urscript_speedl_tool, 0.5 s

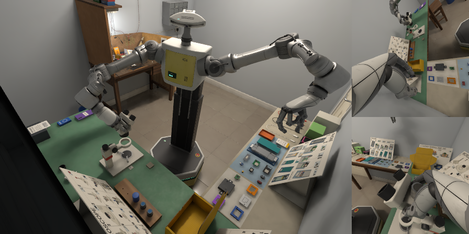R -239 688 764, 35 87 34, 69 0 -72, 52, tips 13 16 134, 26 84 135, 6 84 135, -11 47 60. L 497 480 567, 12 94 -33, 99 -14 -3, 36, tips 14 -25 134, 26 -77 136, 7 -77 136, -11 -43 71. Base. Camera 956, 4 62 78, 100 -7 0

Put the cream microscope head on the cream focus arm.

speedl(in_tool([-0.036, -0.012, 0.074, 0.03, 0.03, -0.07]), a=5) # right
rq_move(164) # right
set_thumb([0.000, 0.000, 0.000]) # right
set_index([0.000, 0.000, 0.000]) # right
set_middle([0.000, 0.000, 0.000]) # right
set_ring([0.000, 0.000, 0.000]) # right
speedl(in_tool([0.000, 0.000, 0.000, 0.00, 0.00, 0.00]), a=5) # left
rq_move(167) # left
set_thumb([0.000, 0.000, 0.000]) # left
set_index([0.000, 0.000, 0.000]) # left
set_middle([0.000, 0.000, 0.000]) # left
set_ring([0.000, 0.000, 0.000]) # left
set_base([0.000, 0.000, 0.000])
